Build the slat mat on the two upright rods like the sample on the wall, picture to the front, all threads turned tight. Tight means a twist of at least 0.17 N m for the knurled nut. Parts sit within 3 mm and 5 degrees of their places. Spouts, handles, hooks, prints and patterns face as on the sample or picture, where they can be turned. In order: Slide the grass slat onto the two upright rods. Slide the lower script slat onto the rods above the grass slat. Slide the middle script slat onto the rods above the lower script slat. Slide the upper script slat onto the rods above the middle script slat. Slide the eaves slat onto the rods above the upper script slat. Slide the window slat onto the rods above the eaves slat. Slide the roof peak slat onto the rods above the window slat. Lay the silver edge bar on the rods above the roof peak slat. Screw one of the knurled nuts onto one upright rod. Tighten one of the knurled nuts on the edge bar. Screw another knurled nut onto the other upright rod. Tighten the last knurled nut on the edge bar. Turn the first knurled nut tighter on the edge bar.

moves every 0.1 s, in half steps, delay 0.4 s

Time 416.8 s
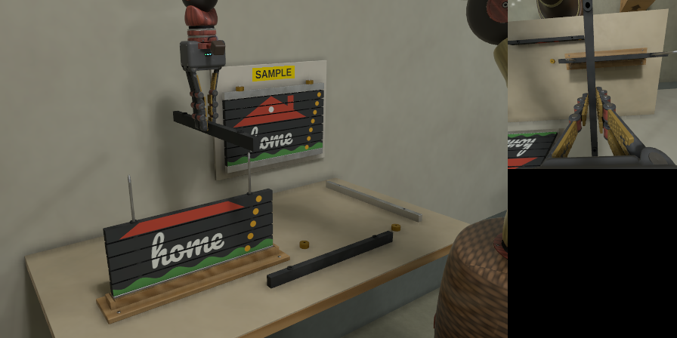C517 R470544509500600500412500453015e559454455

R490496472498540501500
R490496474498540501500
R489498476498540501500
R489496476500540500500
R491496476500540500500
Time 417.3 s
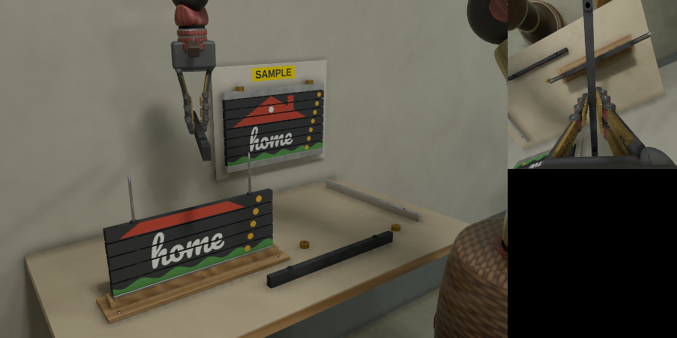C517 R466544501500600500401500488015e558453452

R490496474500540500500
R491496476499540502500
R492496477499540502500
R492496477498540501500
R491496476500540500500
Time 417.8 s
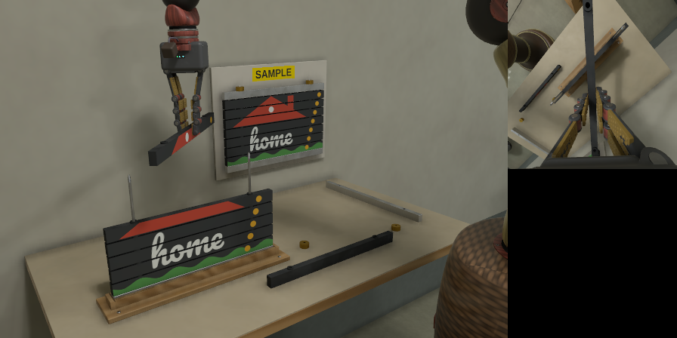C517 R463545495501600500403500524015e556454449

R491494476500540500500
R491494476500540500500
R492492477500540500500
R491494476500540500500
R492492477499538502500
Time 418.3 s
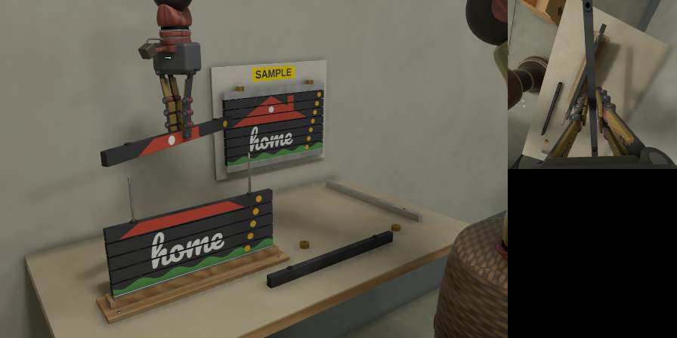C517 R460545489500600500418500557015e555454447

R495492481499528502500
R499490488498518501500
R502492493500508500500
hold
R504496499500500500500
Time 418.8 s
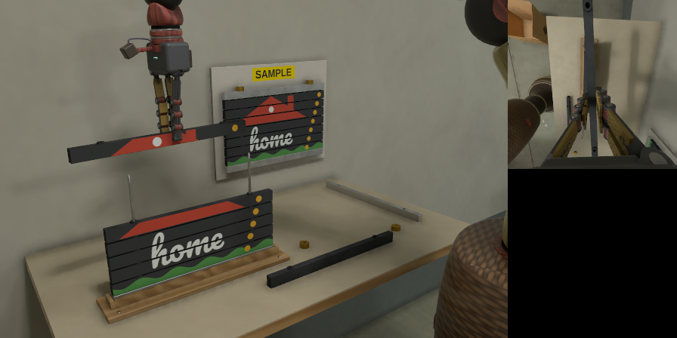C517 R457544483500600500441500581015e553454445

R502494501
R502494501
hold
hold
hold
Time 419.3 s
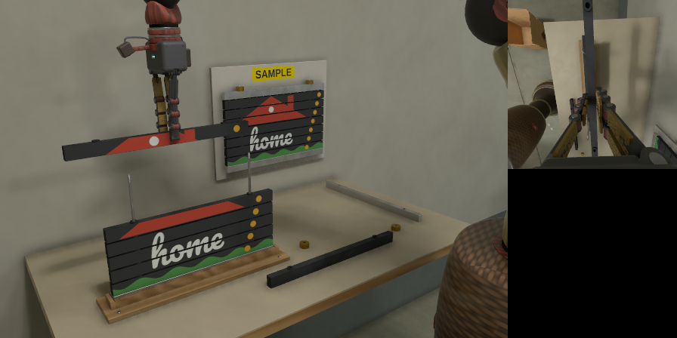C517 R456544482500600500444500583015e553454444

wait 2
R517500501
R531504506499502498500
R546510508497502497500
R551514511496500495500
R548520509496500495500
R540522507496500495500
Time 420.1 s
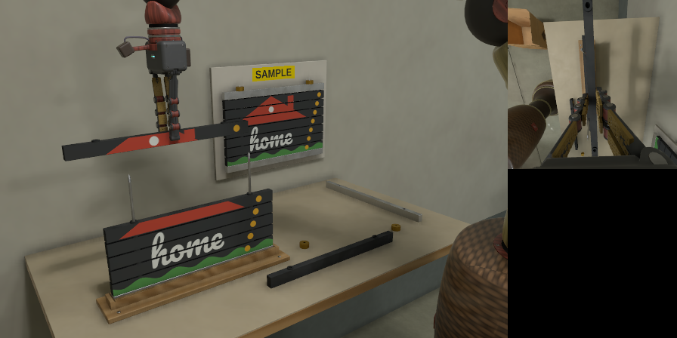C517 R458544482501600500444500583015e555453444

R526524505
R516520504
R509516502
R506514500
R504514501500500500500
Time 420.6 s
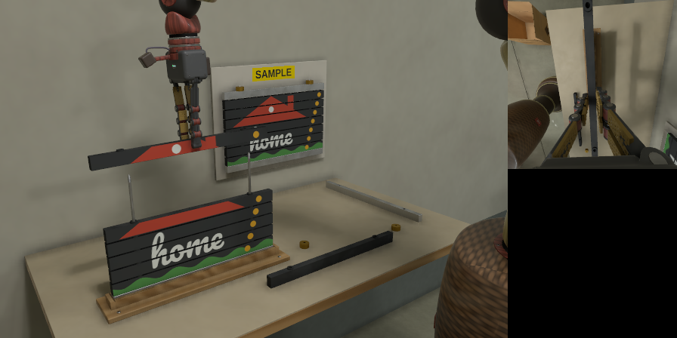C517 R468549484504600497445505583015e558451445

R502518501
R501518502
R501516502
R502514501
R504512501
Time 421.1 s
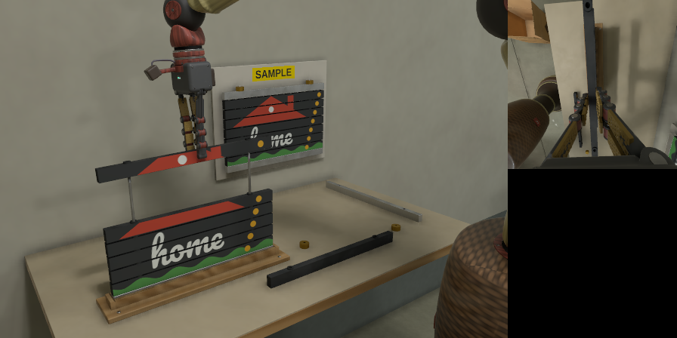C517 R469555484505600497445505583015e557453446

Re484506509
hold
hold
hold
hold
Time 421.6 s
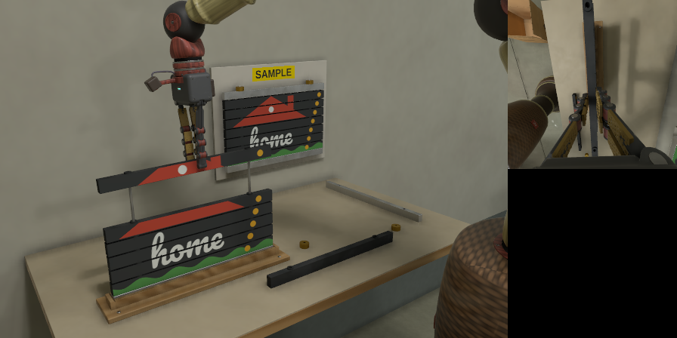C517 R469560485505600497445505583015e556454447

hold
R505496503
hold
R505494503
hold
R504494501
hold
R506498500501500502500
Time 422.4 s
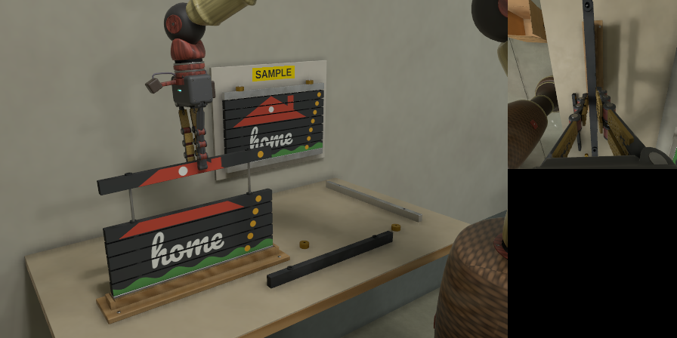C517 R469561485505600497445505583015e556454447

R509504495503500503500
R511514495503500503500
R509530495
R504544501502500499500
R503558503502500501500
R503558503503500503500
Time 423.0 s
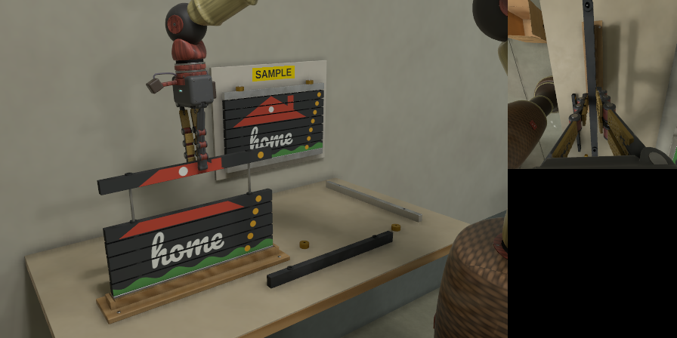C517 R470561485504600497445504583015e557453446

R504548501
R504532501503500503500
R502522501
R504514501500500500518
hold
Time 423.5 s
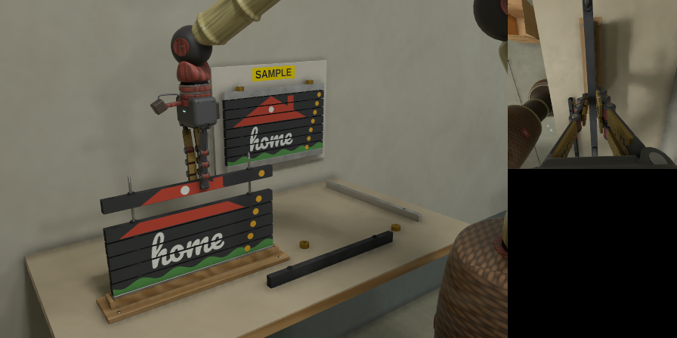C517 R470574485501600499445501583015e555456447

hold
hold
hold
hold
hold
